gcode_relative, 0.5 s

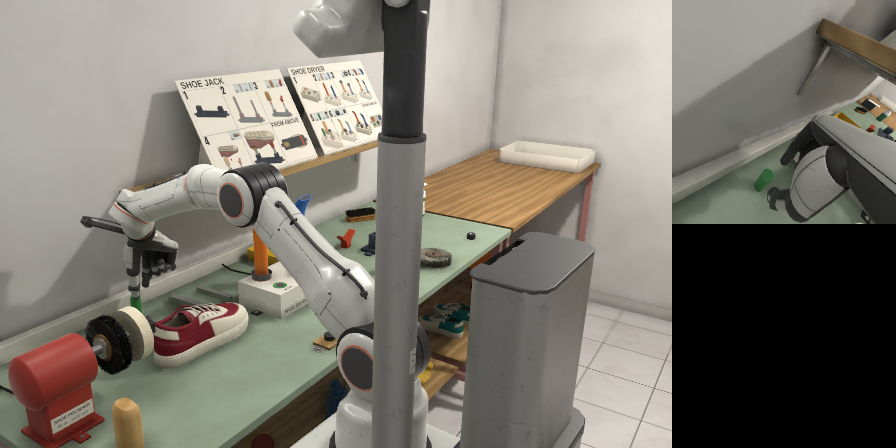R 877 -109 94, 15 8 -99, 55 -84 2, 26, tips 21 34 177, 21 100 178, 9 62 106, -14 57 94, -30 55 85. Base. Camera -419 726 762, 59 -74 -32, -78 -62 0

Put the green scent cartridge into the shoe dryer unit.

G91 G1 X11.5 Y6.0 Z-28.5 A-0.4 B-0.3 C-0.5 S26.0
